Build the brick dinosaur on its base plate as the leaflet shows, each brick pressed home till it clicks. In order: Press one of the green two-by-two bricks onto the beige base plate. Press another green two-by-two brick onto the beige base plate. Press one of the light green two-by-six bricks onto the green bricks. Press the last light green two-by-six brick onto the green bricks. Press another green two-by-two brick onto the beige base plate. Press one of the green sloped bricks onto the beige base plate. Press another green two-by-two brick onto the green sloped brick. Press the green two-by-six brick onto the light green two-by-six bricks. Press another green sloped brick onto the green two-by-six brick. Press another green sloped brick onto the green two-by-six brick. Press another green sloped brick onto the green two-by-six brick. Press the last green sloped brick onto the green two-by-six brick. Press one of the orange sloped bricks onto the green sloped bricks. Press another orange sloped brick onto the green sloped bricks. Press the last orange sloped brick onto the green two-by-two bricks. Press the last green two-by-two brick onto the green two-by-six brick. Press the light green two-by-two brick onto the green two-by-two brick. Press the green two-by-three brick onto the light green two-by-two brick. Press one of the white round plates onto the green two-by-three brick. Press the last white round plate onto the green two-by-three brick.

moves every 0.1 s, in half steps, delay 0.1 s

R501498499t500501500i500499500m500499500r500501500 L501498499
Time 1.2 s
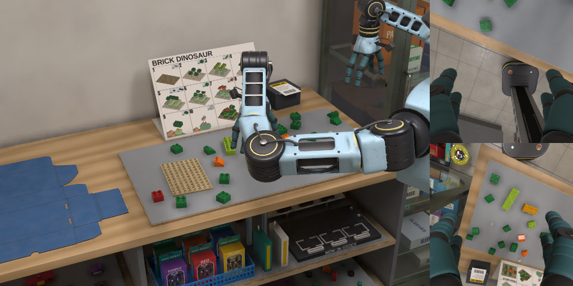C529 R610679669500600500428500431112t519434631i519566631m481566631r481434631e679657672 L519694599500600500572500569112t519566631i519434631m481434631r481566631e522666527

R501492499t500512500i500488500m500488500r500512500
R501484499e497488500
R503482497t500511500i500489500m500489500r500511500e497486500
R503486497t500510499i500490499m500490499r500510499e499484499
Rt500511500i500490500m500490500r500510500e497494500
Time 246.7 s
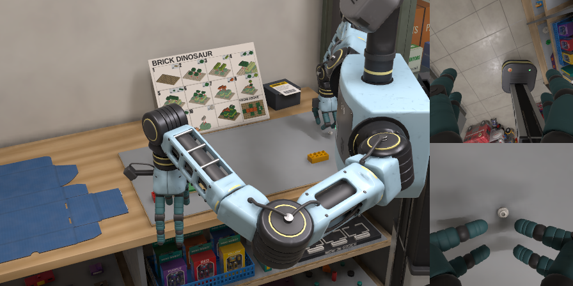C529 R588744704500600500522500402028t519478609i519522609m481522609r481478609e601626663 L471679489500600500505500600112t519566631i519434631m481434631r481566631e522652439

R504536493t500502499i500497498m500497498r500503498
R504538496t500504500i500496500m500496500r500504500
R503530497t500501500i500498499m500498499r500502499
R501520499t500503501i500498501m500498501r500502501
Rt500501500i500498500m500498500r500502500
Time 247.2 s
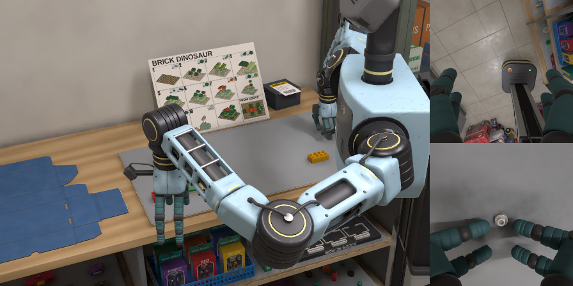C529 R588750703500600500522500403023t519480608i519519608m481520608r481481608e600630664 L471679489500600500505500600112t519566631i519434631m481434631r481566631e522652439

Rt500500501i500500501m500501501r500500501
Rt500501499i500497499m500497499r500503499
Rt500505500i500495500m500496500r500505500
Rt500505500
R501500499t500504501i500496501m500496501r500504501
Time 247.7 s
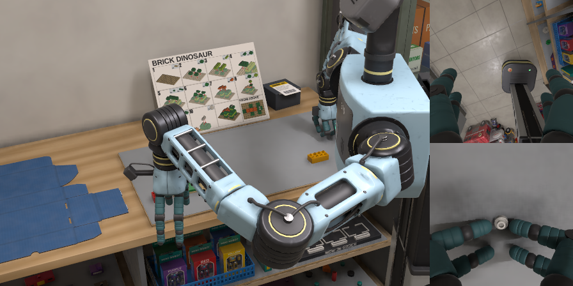C529 R588752703500600500522500403015t519484609i519515609m481516608r481485608e599631665 L471679489500600500505500600112t519566631i519434631m481434631r481566631e522652439

Rt500505501i500495501m500496501r500504501
Rt500505500i500495500m500496500r500505500
Rt500500499i500501500m500495500r500505500
Rt500499499i500501499m500495500r500505500
Rm500495500r500505500
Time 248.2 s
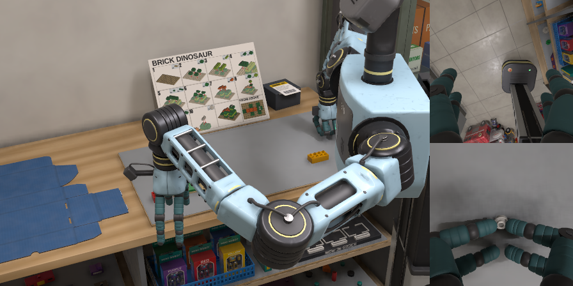C529 R588752703500600500522500403009t519487609i519513610m481511609r481491609e599631665 L471679489500600500505500600112t519566631i519434631m481434631r481566631e522652439

Rm500495500r500504500
Ri500499500m500500499r500500499
Rt500502499i500497499m500498498r500502498
Ri500496498m500497497r500503497
Rt500503499i500496498
hold
Rr500503498
Ri500497499
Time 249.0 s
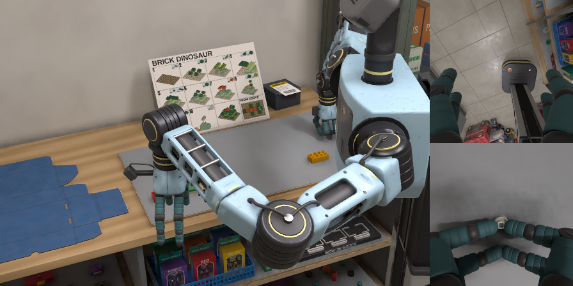C529 R588752703500600500522500403006t519489608i519511608m481507608r481494608e599631665 L471679489500600500505500600112t519566631i519434631m481434631r481566631e522652439

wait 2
Re516504496
Re527508493
Re537516492
Re540516489
Re540520489
R501496499e538516488
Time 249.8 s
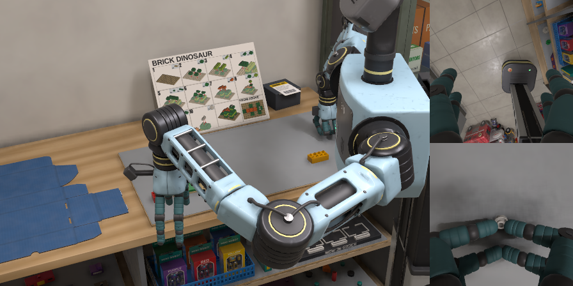C529 R588752703500600500522500403006t519489608i519511608m481507608r481494608e604633664 L471679489500600500505500600112t519566631i519434631m481434631r481566631e522651439

R501490499
R497474497
R493458496
R477440488
R455426480
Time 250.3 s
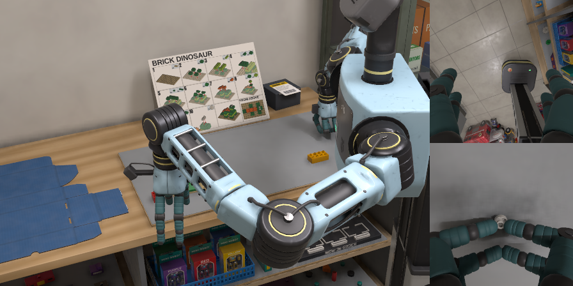C529 R588749703500600500522500403006t519489608i519510608m481507608r481494608e609633662 L471679489500600500505500600112t519566631i519434631m481434631r481566631e522652439

R428416470
R406408461500498500500e499448484
R391404455
R383400452499496501500
R383402452
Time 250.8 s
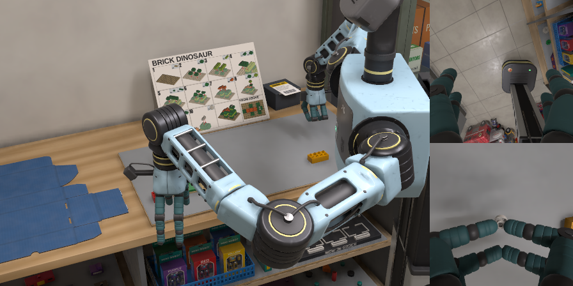C529 R576735698500600501522500403005t519489608i519510608m481507608r481494608e610622658 L471679489500600500505500600112t519566631i519434631m481434631r481566631e522651439

R382408451
R382418451499498501500
R382430451
R382446451499498501500e463516522
R380462449499498501500e456530529
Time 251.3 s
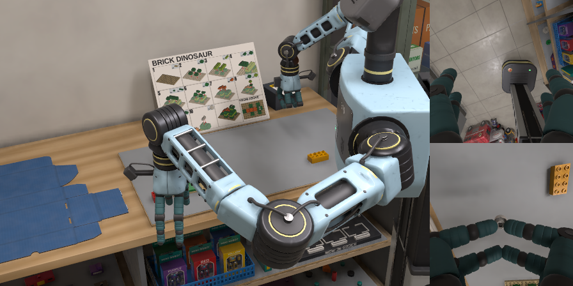C529 R551715688500600501524500403005t519489608i519510608m481507608r481494608e606617658 L471679489500600500505500600112t519566631i519434631m481434631r481566631e522651439

R382478451e447544535
R382488451499496501500
R382496451
R382498451
R382500451501498501500
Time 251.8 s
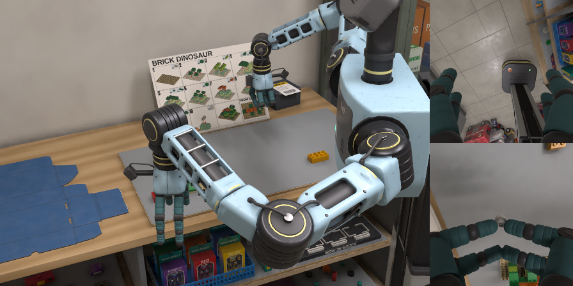C529 R527711679501600500526500403005t519489608i519510608m481507608r481494608e596625664 L471679489500600500505500600112t519566631i519434631m481434631r481566631e522651439

R383498452
R383498452501498501500
R383498452
R383498449500498503500
R383500449
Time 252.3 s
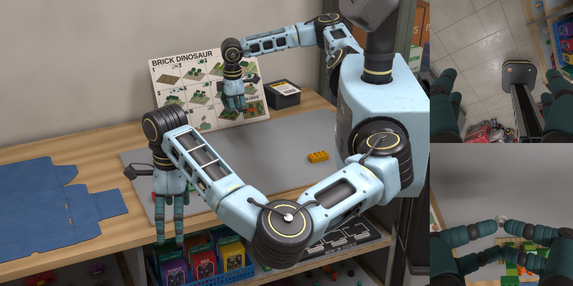C529 R503711670501600500528500404005t519489608i519510608m481507608r481494608e579644668 L471679489500600500505500600112t519566631i519434631m481434631r481566631e523651439

R383500449
R383500449501498501500
R383504449t500502499m500497498r500504498
R382514451503496503500
R387524451
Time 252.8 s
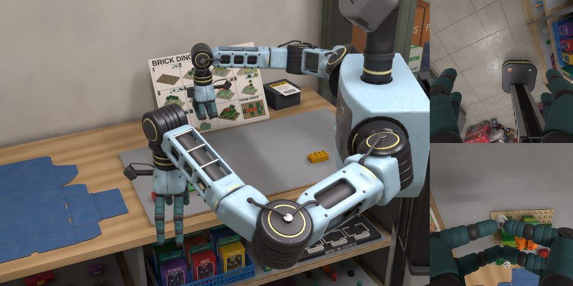C529 R482711662500600499528499404005t519489608i519510608m481507608r481494608e557662661 L471679489500600500505500600112t519566631i519434631m481434631r481566631e523651439

R397530455503496503500i500497498
R417530464
R444526477
R469518488
R487512496
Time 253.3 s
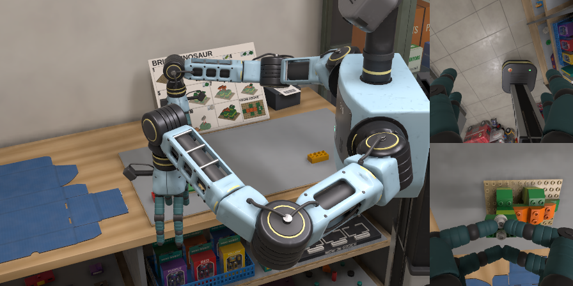C529 R462716653501600499530499405005t519489608i519510608m481507608r481495608e538666648 L471679489500600500505500600112t519566631i519434631m481434631r481566631e523651439

hold
hold
hold
R501498499
hold
R501498499
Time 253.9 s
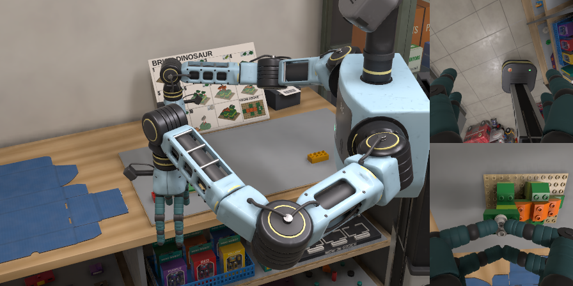C529 R459718652500600500530500405005t519489609i519510608m481507608r481495608e536666646 L471679489500600500505500600112t519566631i519434631m481434631r481566631e523651439

R499502496
R497504494
hold
R500504497
R501508499
R503510500
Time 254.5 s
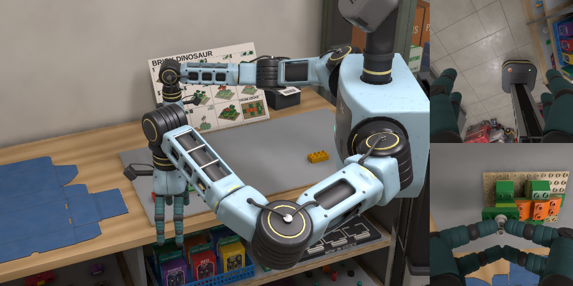C529 R458719651500600500530500405005t519489609i519510608m481507608r481495608e535666646 L471679489500600500505500600112t519566631i519434631m481434631r481566631e523651439

R503512500
R503512500
R503514500
hold
R503512500500498500500
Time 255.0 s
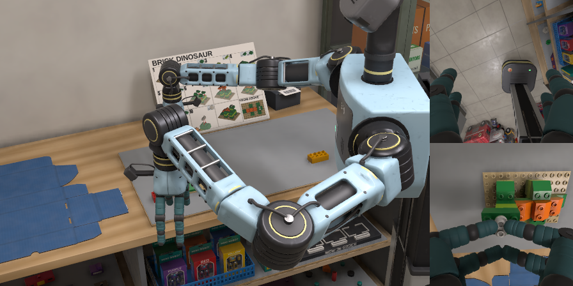C529 R458720651499600500530500405005t519489608i519511607m481507608r481495608e535666645 L472679489500600500505500600112t519566631i519434631m481434631r481566631e523651439

hold
hold
hold
R503506500
R503498500
R504492499
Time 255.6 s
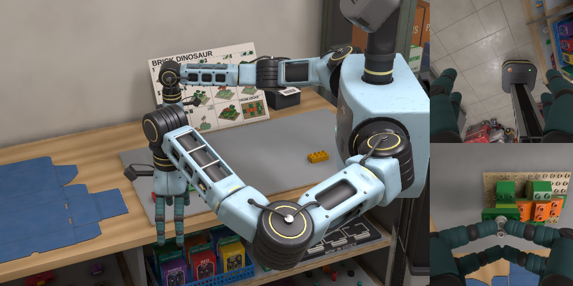C529 R458720651500600500531501405006t519489607i519511607m481507608r481495608e535666645 L472679489500600500505500600112t519566631i519434631m481434631r481566631e523651439

R504488499
R504488499
hold
hold
hold
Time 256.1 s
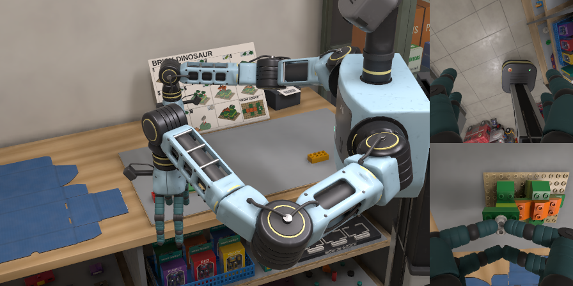C529 R458718651500600500531500405005t519489608i519511608m481507608r481495608e535666646 L471679489500600500505500600112t519566631i519434631m481434631r481566631e523651439

hold
hold
R503498500492502497500
R504498499486502494500
R504500499
R501502496492500497500
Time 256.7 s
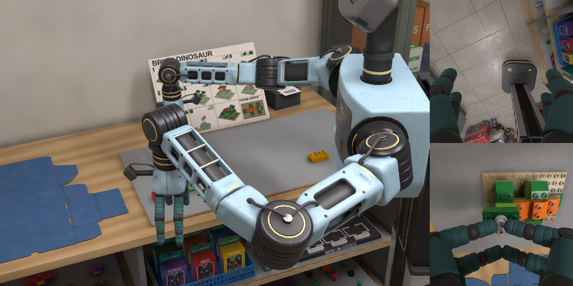C529 R458718652501600497530497405005t519489608i519511608m481507608r481495608e535665645 L471679489500600500505500600112t519566631i519434631m481434631r481566631e523651439

hold
R503504497
R504506499
R504510499
R503510500
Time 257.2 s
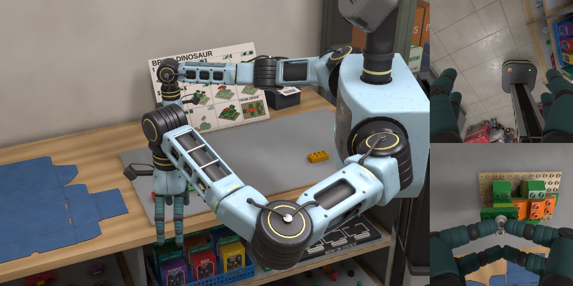C529 R458719651502600493530493405005t519489608i519511608m481507608r481495608e533665644 L471679489500600500505500600112t519566631i519434631m481434631r481566631e523651439

R501512499
R501512499
R501514499
hold
hold
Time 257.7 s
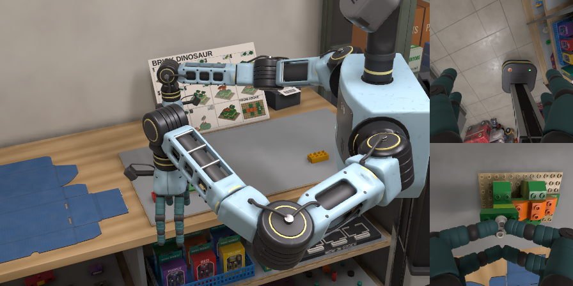C529 R458720651502600494530493405006t519489607i519511608m481507608r481495608e533665643 L472679489500600500505500600112t519566631i519434631m481434631r481566631e523651439

R503506500
R503500500
R503494500
R501488499
hold
hold
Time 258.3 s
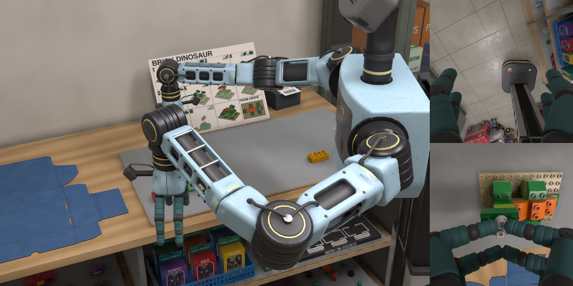C529 R458720651503600493530493405006t519489608i519511608m481507608r481495608e533665644 L471679489500600500505500600112t519566631i519434631m481434631r481566631e523651439

R504494499
hold
hold
hold
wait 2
R504498499
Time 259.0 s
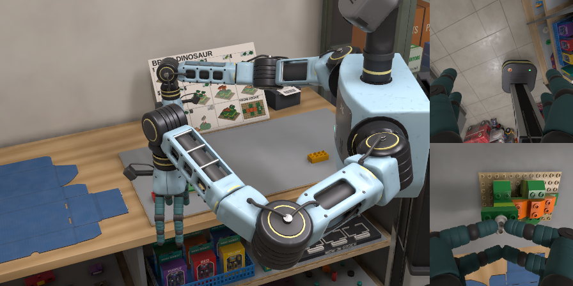C529 R458718651502600493530493405005t519489608i519511608m481507608r481495608e533665644 L471679489500600500505500600112t519566631i519434631m481434631r481566631e523651439

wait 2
R507498501508500503500
R507498501513500504500
R507500501513500504500
R504500499
R503502497
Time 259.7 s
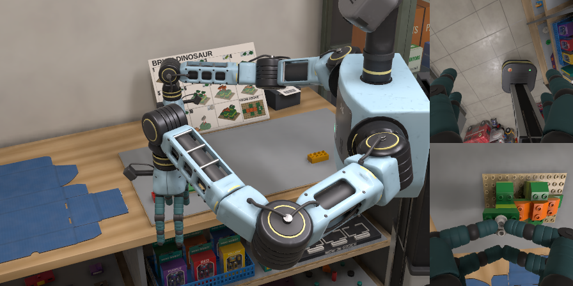C529 R459718652501600498530498405005t519489608i519511608m481507608r481495608e535665646 L471679489500600500505500600112t519566631i519434631m481434631r481566631e523651439

R501504499
R501506499
R501508499
R504510499
R504510499
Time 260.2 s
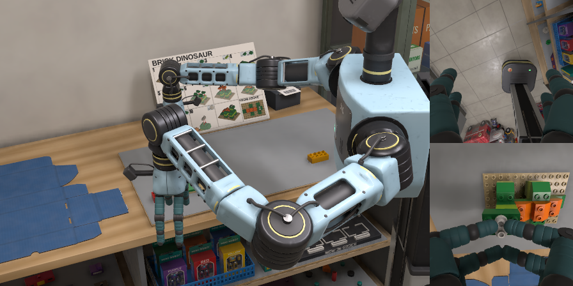C529 R458720652500600499530499405005t519489608i519511608m481507608r481495608e535666646 L471679489500600500505500600112t519566631i519434631m481434631r481566631e523651439

R503508500
R501508499
hold
hold
hold
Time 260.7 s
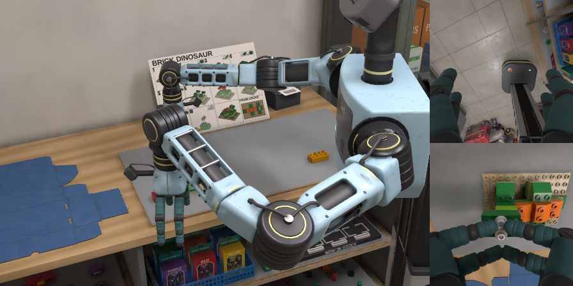C529 R459720652500600500530500405006t519489608i519511608m481507608r481495608e535666645 L472679489500600500505500600112t519566631i519434631m481434631r481566631e523651439

R503500500
R504494499
R504488499
R503482497
hold
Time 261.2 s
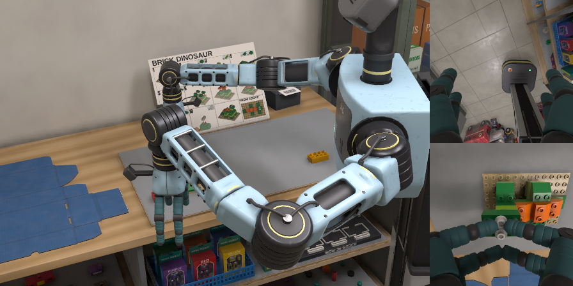C529 R458720652500600500531499405005t519489608i519511608m481507608r481495608e535666646 L471679489500600500505500600112t519566631i519434631m481434631r481566631e523651439

Rm500496498
Rt500501500
Rt500503502i500498503m500497501r500501501
Rt500503502i500497503
R503498500t500504501i500497502
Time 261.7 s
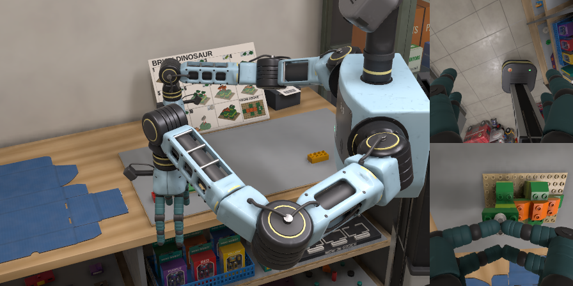C529 R459718651500600500530499405000t519491608i519507607m481507609r481495609e535665646 L471679489500600500505500600112t519566631i519434631m481434631r481566631e523651439

Rt500501499i500499499m500497498r500503498
R504498499494500500500t500502498i500497498m500495497r500505497
R504498499486500497500i500498498
R501498499484500496500
R499496499m500496497r500504497
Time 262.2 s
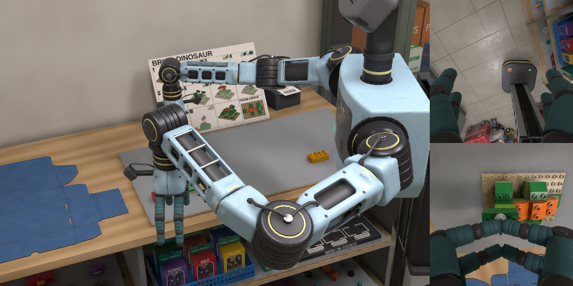C529 R459718652501600496530495405000t519493609i519506609m481506610r481494610e535665646 L471679489500600500505500600112t519566631i519434631m481434631r481566631e523651439

Rm500497497
Rr500503497
R504502499
R504506499
R504510499m500497498
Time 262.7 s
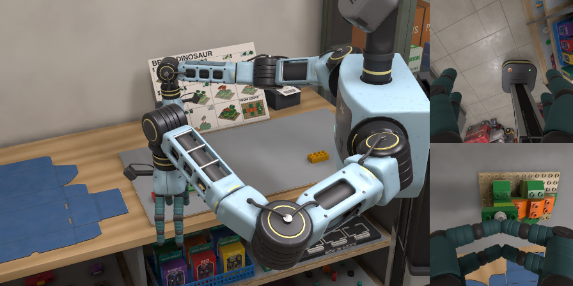C529 R458718651502600492530492405000t519493609i519506609m481506610r481494610e533664644 L471679489500600500505500600112t519566631i519434631m481434631r481566631e523651439

R501512499m500498498
R501512499m500497498
Rt500502499i500497498m500495496r500505496
R503510500
Rm500495497
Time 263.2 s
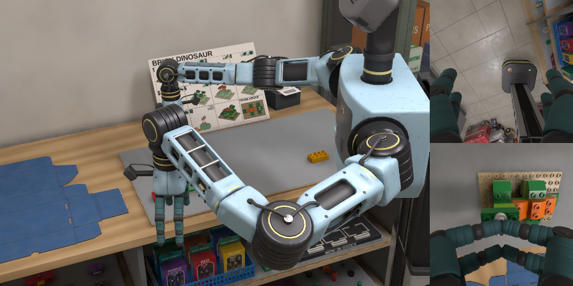C529 R458720651502600492530492405000t519494607i519506608m481506609r481494609e533665643 L471679489500600500505500600112t519566631i519434631m481434631r481566631e523651439

Ri500497499r500505497
Rm500495497
Rm500494497r500506497
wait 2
R503504500t500499501i500499500m500497498r500503498
R503502500t500493502i500507501m500506499r500494499
R503500500t500486502i500514502m500513499r500487499
R503498500t500485502i500514502m500514499r500485499
R503496500500500500500i500511501m500511500
Rr500494500
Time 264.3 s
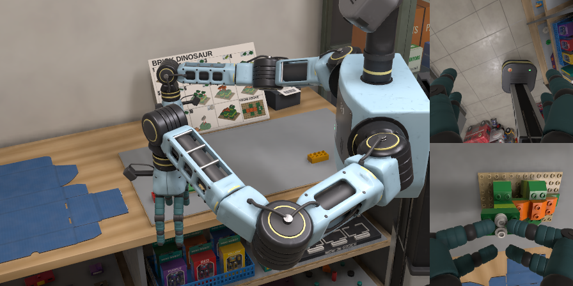C529 R458720651503600492530492405016t519483609i519516609m481515609r481485609e533665643 L471679489500600500505500600112t519566631i519434631m481434631r481566631e523651439

R506492497t500499500
R504488496i500501500
R503480497
R501468499t500498500i500502500m500503500r500497500
R510456496t500493504i500507504m500508504r500492504
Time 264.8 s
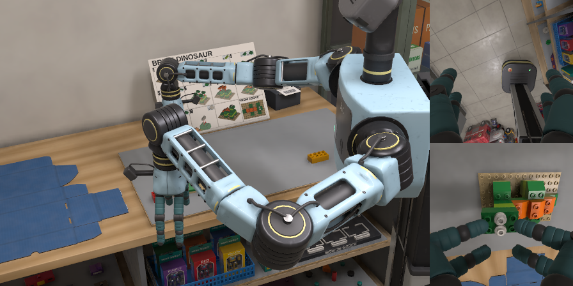C529 R458719651503600492530492405026t519479609i519521609m481521609r481479609e533664644 L471679489500600500505500600112t519566631i519434631m481434631r481566631e523651439

R518446490t500493504i500507504
R534440480
R550436471
R565434461
R575436454i500501500
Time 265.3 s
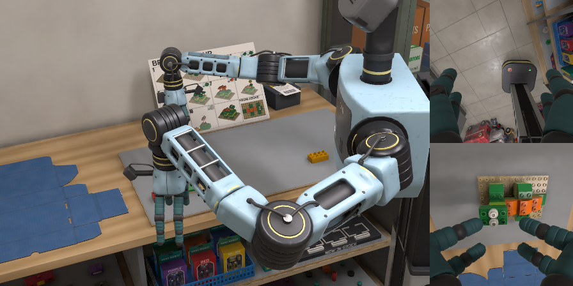C529 R461710650502600493530492405039t519472613i519528613m481528613r481472613e537663649 L471679489500600500505500600112t519566631i519434631m481434631r481566631e523651439

R577438453
R575446454e548482537
R565456461e541482530
R553468468e530484521
R536480479
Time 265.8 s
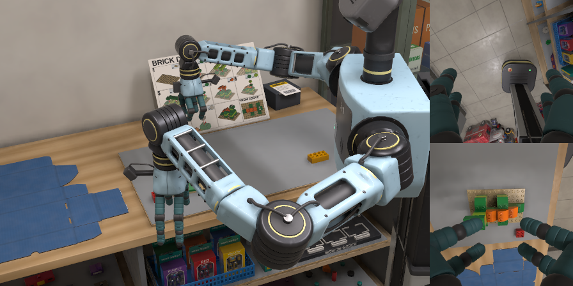C529 R475697641501600493530493405041t519472613i519529613m481529613r481472613e548661657 L471679489500600500505500600112t519566631i519434631m481434631r481566631e523651439

hold
hold
hold
hold
hold
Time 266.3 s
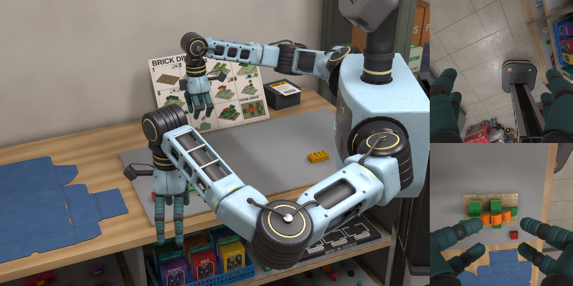C529 R479695638503600493530492405041t519472613i519529613m481529613r481472613e551660659 L471679489500600500505500600112t519566631i519434631m481434631r481566631e523651439

hold
hold
hold
hold
hold
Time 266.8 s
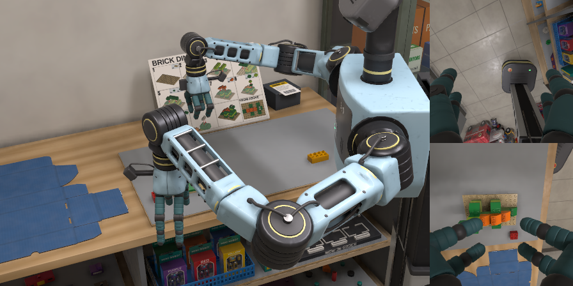C529 R480695638503600492530492405041t519472613i519529613m481529613r481472613e550660659 L471679489500600500505500600112t519566631i519434631m481434631r481566631e523651439

hold
hold
hold
hold
hold
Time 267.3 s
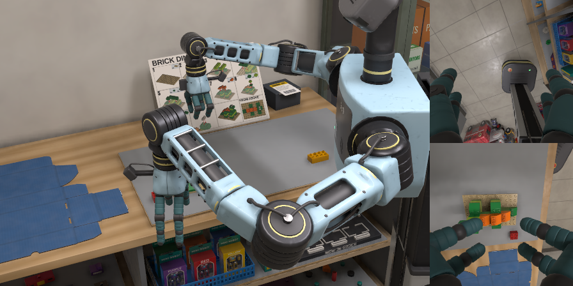C529 R479695638503600492530492405041t519472613i519529613m481529613r481472613e550660659 L471679489500600500505500600112t519566631i519434631m481434631r481566631e523651439

done
